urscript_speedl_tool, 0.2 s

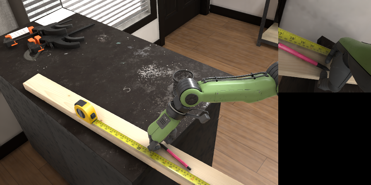R 8 755 577, -2 99 15, -87 6 -50, 11, tips 17 28 106, 17 65 108, 6 43 74, -10 41 66. Camera 1709, -6 66 75, 100 9 0

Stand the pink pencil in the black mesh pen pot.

speedl(in_tool([0.001, 0.001, 0.013, -0.03, -0.04, -0.04]), a=5)
rq_move(225)
set_thumb([0.000, 0.000, 0.000])
set_index([0.000, 0.000, 0.000])
set_middle([0.000, 0.000, 0.000])
set_ring([0.000, 0.000, 0.000])
